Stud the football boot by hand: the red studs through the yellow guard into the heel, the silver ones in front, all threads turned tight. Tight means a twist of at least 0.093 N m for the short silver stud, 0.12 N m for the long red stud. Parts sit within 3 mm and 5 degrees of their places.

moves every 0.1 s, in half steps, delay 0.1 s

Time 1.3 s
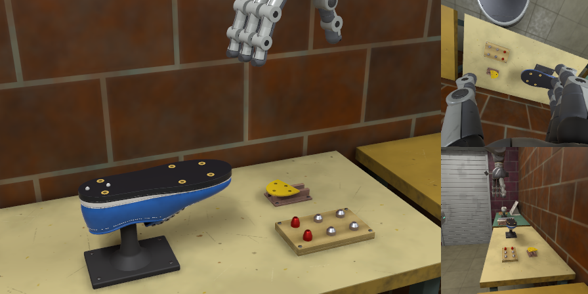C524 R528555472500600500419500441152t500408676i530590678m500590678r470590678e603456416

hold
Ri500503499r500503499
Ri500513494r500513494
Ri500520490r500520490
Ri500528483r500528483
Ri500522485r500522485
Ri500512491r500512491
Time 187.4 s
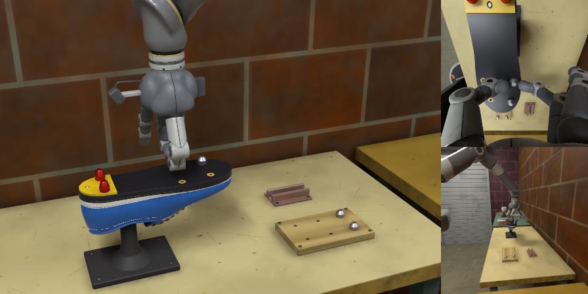C524 R477614485500600500460500592014t500480658i530614666m500518660r470613666e548491442

R500500500500392500500i500508493
R500500500500392500500r500505495
R499500498500400500500i500503497r500503497
R499500498500440500500t500501500
R502500499500480500500
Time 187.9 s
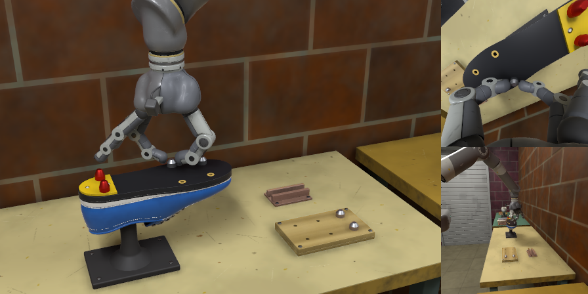C524 R477614485500600500402500519014t500480658i530623658m500518660r470624657e553491450

hold
Ri500501500
R498500501500504500500t500504500m500495500
R498500501500516500500t500505500
R500500500500536500500m500495500
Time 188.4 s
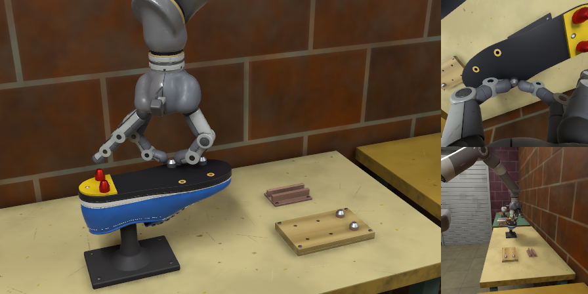C524 R477614485500600500401500516012t500481658i530626656m500517660r470624657e553491450

R500500500500566500500t500500499m500498499
R500500500500594500500t500502498i500498502m500494496r500498502
R500500500500606500500t500505496i500494505m500490494r500494505
R500500500500608500500t500507496i500491508m500488493r500493506
R500500500500608500500i500492507r500492506
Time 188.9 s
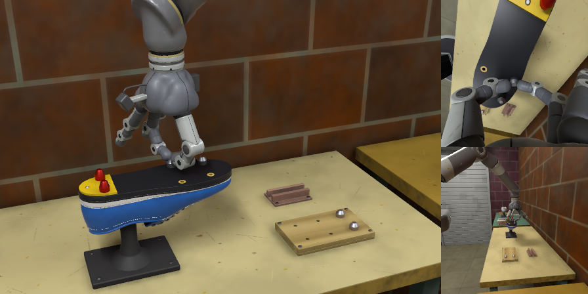C524 R477614485500600500434500575010t500482658i530623659m500515661r470622659e550491445

R500500500500608500500t500508496i500492506m500487493r500492506
R500500500500608500500i500492506r500492506
R500500500500608500500i500494504r500492505
R500500500500608500500i500498501r500492505
R500500500502600499500r500492505
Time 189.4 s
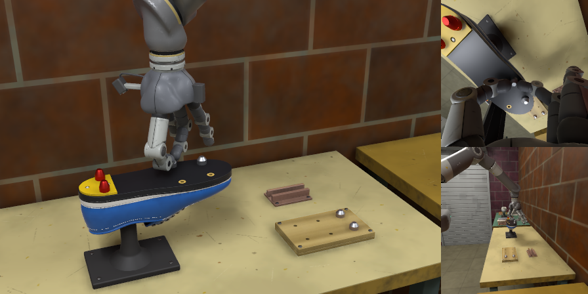C524 R477614485500600499542501591010t500482658i530607671m500515661r470609668e545492436

R500500500502560499500r500492505
R500500500500520500500i500504498r500492504
Rr500492504
hold
R501500502500496500500t500506497i500501499m500490495
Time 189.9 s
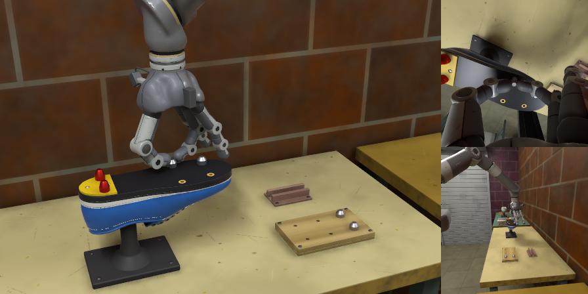C524 R477614485500600500573500568010t500482658i530607671m500515661r470598675e543493432

R501500502500484500500t500502499i500499501m500496498r500501499
R501500502500466500500t500499500i500498501m500501500r500503498
R499500503500434500500t500498500m500502500
R498500501500406500500t500497500m500503500
R500500500500394500500t500498500i500503499m500503500r500504498
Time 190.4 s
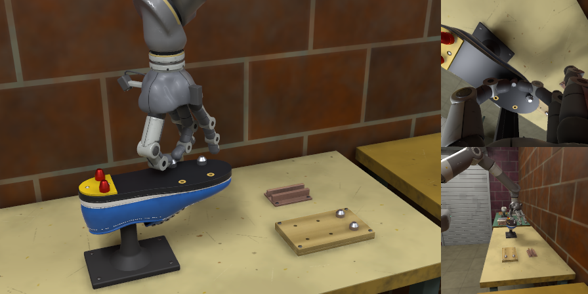C524 R477614485500600500542500591012t500481658i530605672m500516661r470599674e544492435

R500498500500392500500t500499500i500511493r500512493
R500500500500392500500i500512491m500500499r500515491
R500500500500392500500t500501499i500507495r500515491
R500500500500392500500i500505496r500511492
R499500498500392500500i500511490r500509493
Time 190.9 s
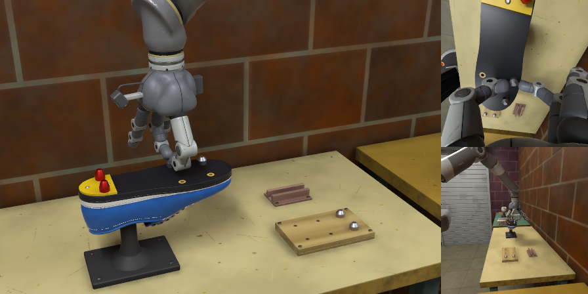C524 R477614486500600500442500582014t500480658i530614666m500517660r470615664e549491443

R499500498500392500500i500510492r500508494
R500500500500400500500i500509492
R502500499500438500500i500505496r500503498
R502500499i500503497
hold
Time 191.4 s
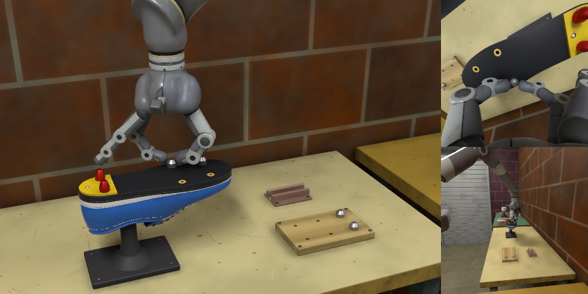C524 R477614485500600500401500515014t500480658i530623658m500517660r470625657e553491450

hold
R501500502500516500500t500505500m500495500
R500500500500536500500
R500500500500566500500m500495500
R500500500500594500500t500501499m500498499
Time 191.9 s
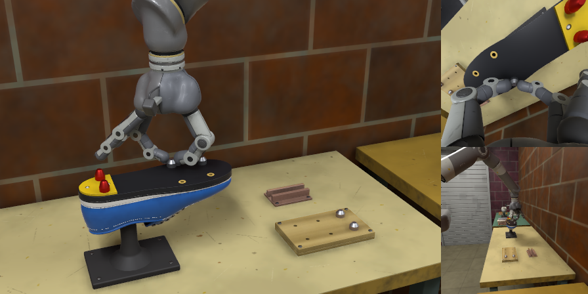C524 R477614485500600500406500535010t500482658i530625657m500515661r470625657e552491449

R498500501498608501500t500503497i500496504m500494496r500497502
R500500500500608500500t500506496i500493506m500489494r500493506
R500500500500608500500i500493506m500489493r500490508
R500500500500608500500t500508496i500492506m500488494r500492506
R500500500500608500500i500492506r500494504
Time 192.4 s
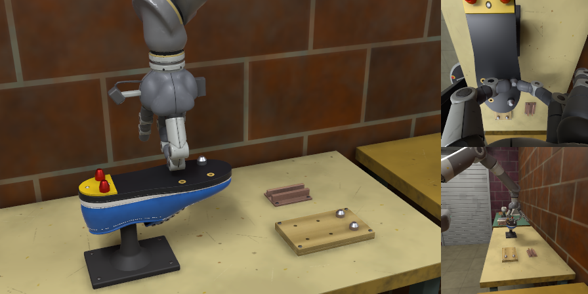C524 R477614485500600500481500598009t500482658i530618662m500515660r470614666e548491442

R500500500500606500500i500492506r500498502
R500500500500606500500i500492505m500488493
R500500500502600499500i500492505r500502499
R498500501502562499500i500492505r500499500
R498500501500520500500i500492505
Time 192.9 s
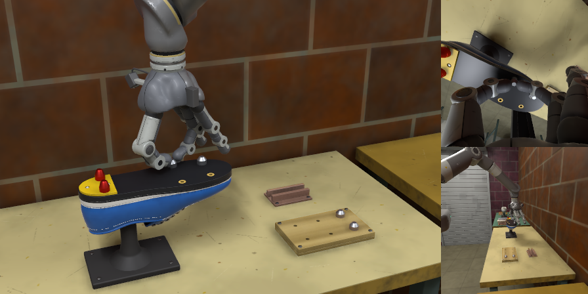C524 R477614485500600500566500575009t500482658i530607670m500514661r470609670e543493433

hold
hold
R498500501500482500500t500504498i500500499m500494497r500504498
R499500503500462500500t500499500i500503498m500499500r500503498
R499500503500432500500t500498500m500501500
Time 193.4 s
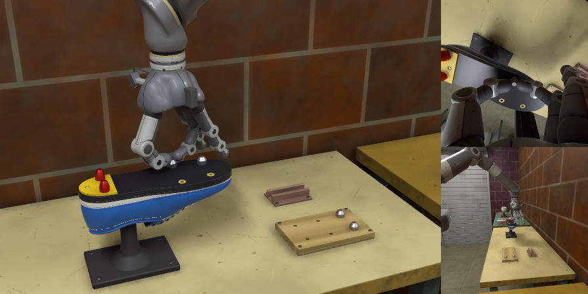C524 R477614485500600500567500574009t500482658i530600674m500515661r470603674e543493432

R498500501500404500500t500497500m500503500
R500500500500392500500i500501500r500498501
R500500500500390500500t500499500i500505497r500503498
R500500500500392500500i500513492r500513491
R500500500500392500500i500514490r500515490
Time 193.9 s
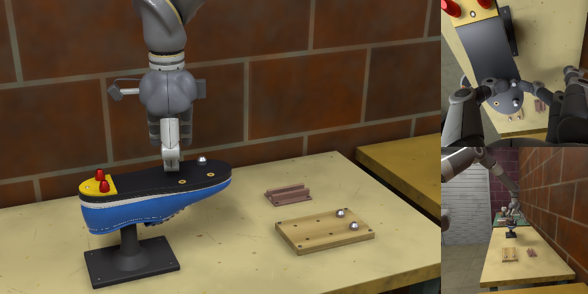C524 R477614485500600500491500600014t500480658i530604672m500517661r470603673e547492440

R500500500500392500500i500513491m500500499r500514490
R500500500500392500500i500509492r500510492
R500500500500392500500t500501500i500510491r500507494
R500500500500400500500
R500500500500438500500i500508493
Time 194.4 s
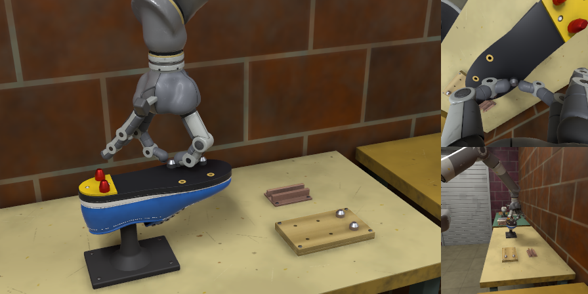C524 R477614485500600500409500542014t500480658i530618662m500517660r470622660e552491448

Ri500505496r500501498
Ri500505496
Ri500501499r500502498
Rt500504499m500496500r500503497
R502500499500516500500t500505499m500495500
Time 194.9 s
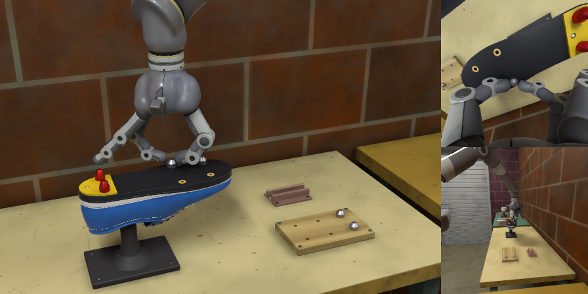C524 R477614485500600500401500516014t500480658i530624658m500517660r470621660e553491450

R502500499500536500500
R499498498500566500500t500500499i500502498m500499500
R499500498500594500500t500502498i500501499m500495497r500503497
R500500500500606500500t500505497i500497503m500491495r500499500
R500500500500608500500t500507496i500493506m500488493r500495504
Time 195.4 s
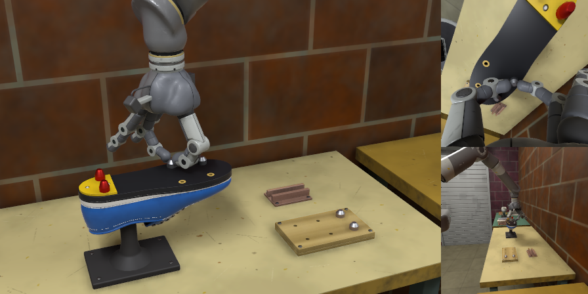C524 R477614485500600500427500568010t500482658i530622659m500515660r470619662e551491446

R500500500500608500500i500491507r500494505
R500500500500608500500t500508496i500491507r500495504
R500500500500608500500i500493505r500496502
R500500500500606500500i500494504r500497502
R500500500500606500500r500498501
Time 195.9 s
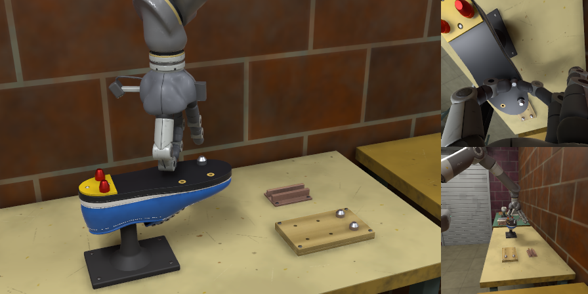C524 R477614485500600500512500599010t500482658i530612668m500515660r470610669e546492438

R500500500502600499500i500496502
R502500499502562499500i500496502
R502500499500520500500i500495503
R502500499500502500500i500494503r500504497
hold
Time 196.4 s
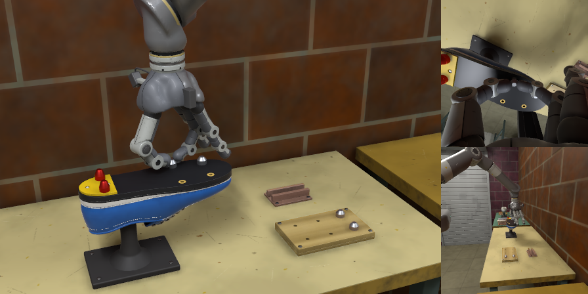C524 R477614485500600500573500569009t500482658i530604672m500515660r470603673e543493432

R500500500500498500500t500506497i500498501m500491495r500504498
R500500500500484500500t500502499i500502499m500497499r500502499
R500500500500464500500t500499500i500504498m500501500r500501499
R500500500500434500500t500498500m500502500
R501500502500406500500t500497500m500502500
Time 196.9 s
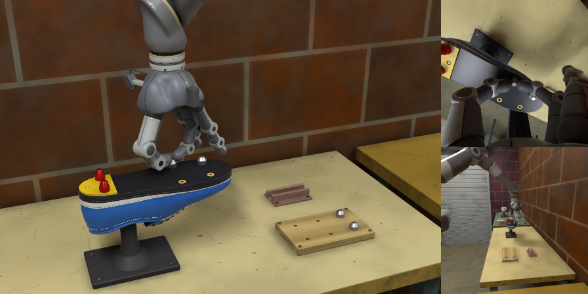C524 R477614485500600500558500582010t500482658i530603673m500515660r470603673e543493433

R501498502500394500500t500498500m500502500r500497502
R500498500500392500500i500507496r500505497
R499500498500392500500i500514491r500514490
R500500500500392500500i500514490r500516489
R500500500500392500500i500510492
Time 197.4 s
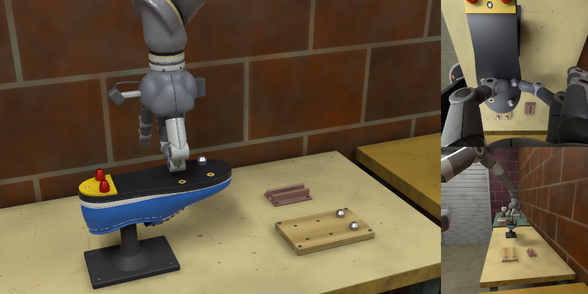C524 R477614485500600500461500592014t500480658i530613667m500518660r470610668e548491441

R500500500500392500500i500505496r500510492
R500500500500392500500r500507494
R500500500499400498500t500501500
R500500500499440498500i500505496
R500500500500480500500i500505496r500501499
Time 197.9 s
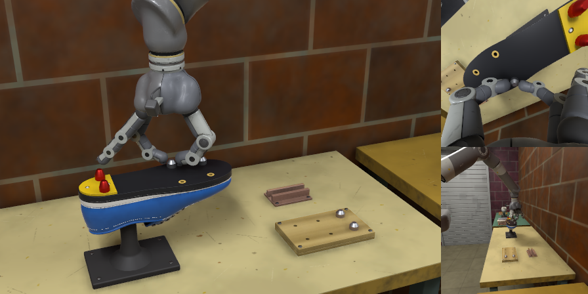C524 R477614485500600500403500524015t500480658i530620661m500518660r470623658e552491450

hold
hold
R500500500500516500500t500504500m500495500
R500500500500536500500t500505500
R500500500500568500500m500494500
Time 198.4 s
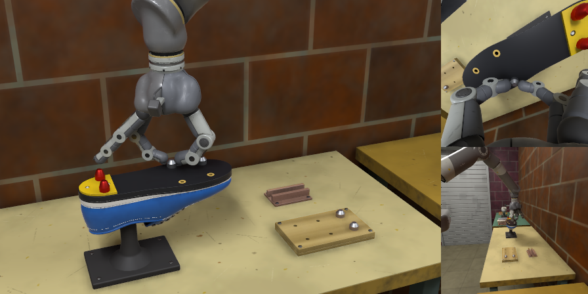C524 R477614485500600500403500524010t500482658i530624657m500516661r470624657e553491450

R500500500500596500500t500502498m500495497
R500500500500606500500t500509493i500496503m500483489r500496503
R500500500500608500500t500516489i500493506m500474482r500493506
R500500500500608500500t500518487i500493506m500471479r500493506
R500500500500608500500t500519487i500492506m500470479r500492506
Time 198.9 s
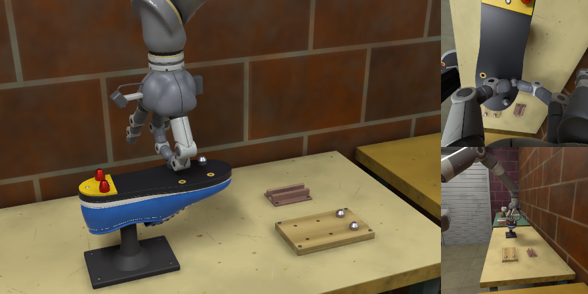C524 R477614485500600500461500592010t500482659i530620661m500515661r470620661e549491443

R500500500501608502500t500520487i500492506r500492506
R502500499501608502500i500492506r500492506
R502500499500610500500i500492505r500492505
R500500500500602500500i500492505r500492505
R500500500500562500500i500493504
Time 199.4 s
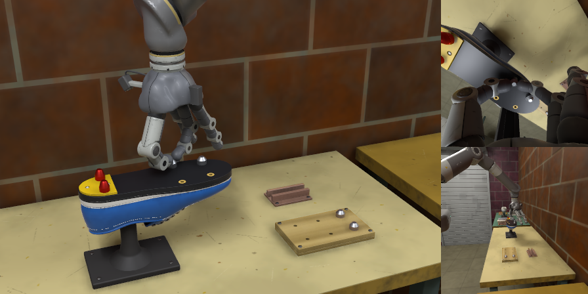C524 R477614485500600500559500581009t500483659i530608670m500515661r470608670e544492434

R502500499500522500500i500493504r500493504
hold
Ri500495502
R500500500502496499500t500515490i500498501m500477485
R500500500502484499500t500505497i500501499m500491496r500501499
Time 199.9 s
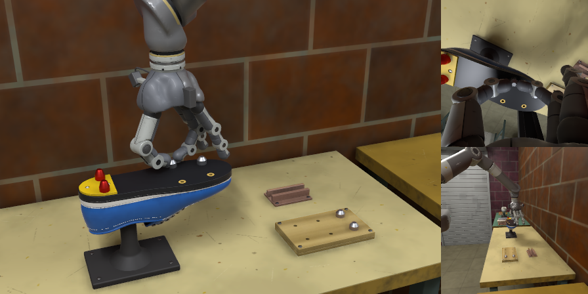C524 R477614485500600500573500569009t500483659i530599675m500515661r470600674e543493432

R500500500500466500500t500499500i500503499m500501500r500502499
R500502500500434500500t500498500m500502500
R500502500500406500500t500496500m500504500
R500500500500394500500
R500498500500392500500i500504497r500504498
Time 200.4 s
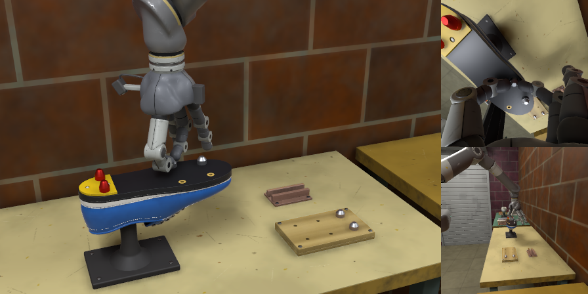C524 R477614485500600500522500598014t500480659i530602673m500517661r470602673e545492436

R500498500500392500500t500500499i500513492m500500499r500513492
R500500500500392500500i500515490r500514491
R498500501500392500500t500501499i500514490r500511492
R500500500499392498500i500506495r500507495
R500500500499392498500i500506495r500505496
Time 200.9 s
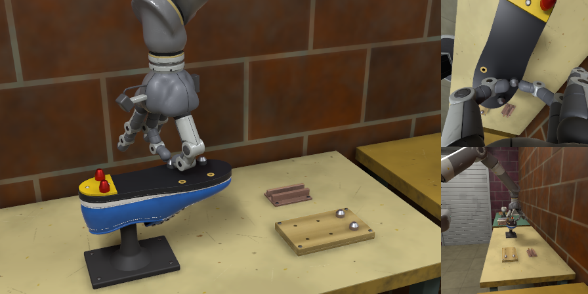C524 R477614485500600501427499568015t500479658i530615665m500518660r470616665e550491445

R500500500498400501500r500505496
R500500500498440501500r500506494
R502500499500480500500t500501500i500505496
Ri500505496r500504496
R500500500i500505496r500503497
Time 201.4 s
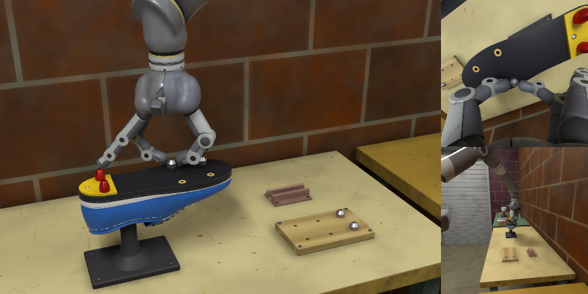C524 R477614485500600500401500515015t500480658i530619662m500518660r470620661e553491451

Rt500504500i500504496m500496500r500505496
R501500502500508500500t500505500m500495500
R500500500500522500500m500495500
R500500500500550500500t500500499m500499500
R500500500500578500500t500506495i500502498m500489493r500500499
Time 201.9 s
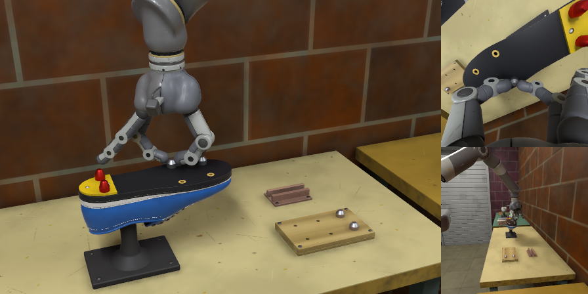C524 R477614485500600500404500528009t500483659i530620661m500515661r470623659e553491450

R500500500500592500500t500513491i500499501m500479486r500497503
R500500500500586500500t500518488i500495504m500472480r500493506
R500500500500552500500i500493505r500492506
R500500500500518500500t500519488i500493506m500471480r500492506
Ri500492505r500493505
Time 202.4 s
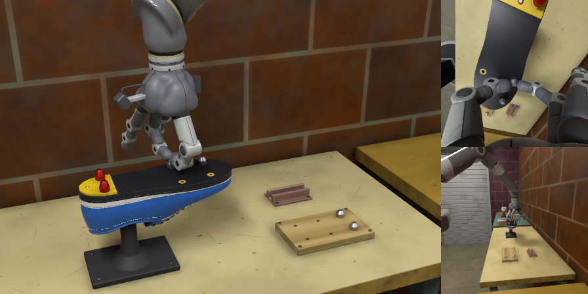C524 R477614485500600500441500581009t500482658i530614666m500515660r470614666e549491444

Ri500493505r500493505
R500500500500504500500i500497502r500494504
R500500500500516500500
R500500500500530500500t500519487i500503498r500499500
R500500500500538500500r500499500
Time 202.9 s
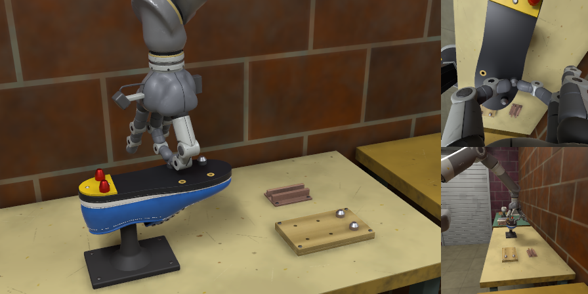C524 R477614485500600500445500583009t500482659i530605672m500515661r470606671e549491444

R500500500500536500500r500498501
R500500500500522500500r500495503
hold
R500500500
hold
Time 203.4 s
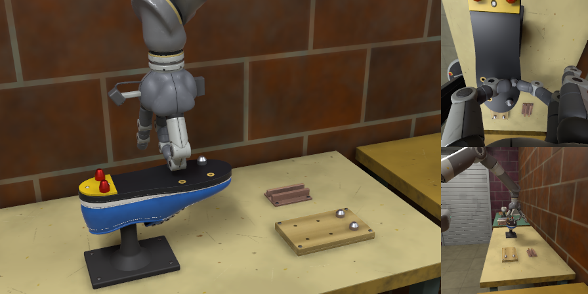C524 R477614485500600500465500594009t500482659i530606672m500515661r470601674e548492442

Rt500515490i500502499m500477485
Rt500505497i500501500m500491496
Rt500499500m500501500r500501500
Rt500498500m500502500
Rt500496500m500504500
Rt500494500i500502498m500506500r500502498
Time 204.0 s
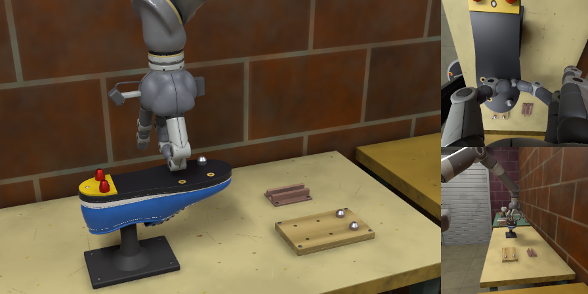C524 R477614485500600500465500594011t500481659i530606672m500516661r470602674e548491442

Ri500508494r500510493
Rt500498499i500515489
Ri500516488r500516488
Ri500511492r500513490
Ri500505496r500511491
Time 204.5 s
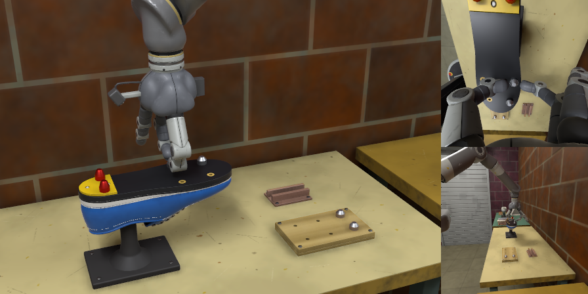C524 R477614485500600500466500594021t500477658i530616665m500521661r470615665e548491442

R500496500i500505496m500500499r500507494
R500490500500502500500i500505496
R500474500500504500500i500505495
R507462501500504500500i500504496
R539464505501508502500i500504496
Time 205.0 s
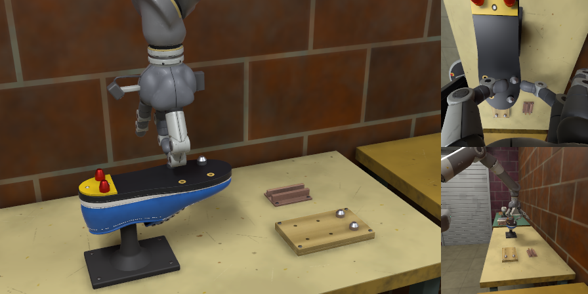C524 R477610485500600500467500595021t500477658i530621661m500521660r470624657e549490441

R576480508500510500500i500503497
R594498511500510500500
R601516510500510500500
R603526509499510498500i500503497
R603528509499512498500i500503497
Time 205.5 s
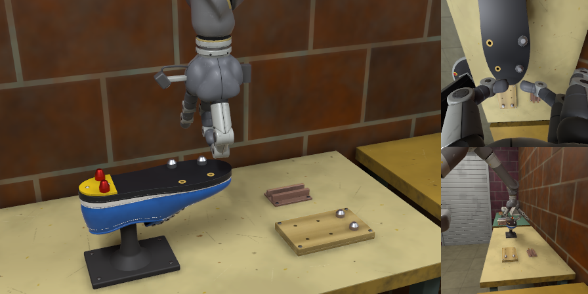C524 R499609487499600500476500597021t500477658i530619662m500521660r470624657e560479440

R603530509499512498500i500503497
R603532509500510500500i500503497
R603532509500510500500
R601534510499510498500i500505496
R598538509499510498500
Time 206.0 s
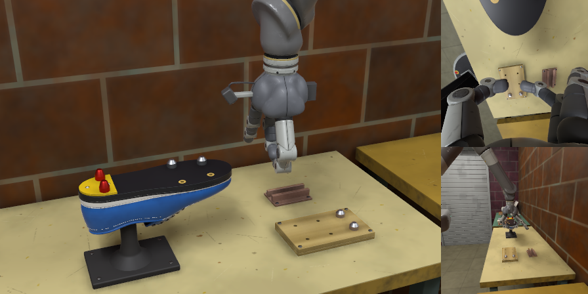C524 R528617489499600500486500599021t500477658i530616665m500521660r470624657e570472442

R595542508500512500500i500505496
R595548508500512500500i500505496
R592554510499510498500i500504496
R583564509499510498500
R571568508502510499500i500504496
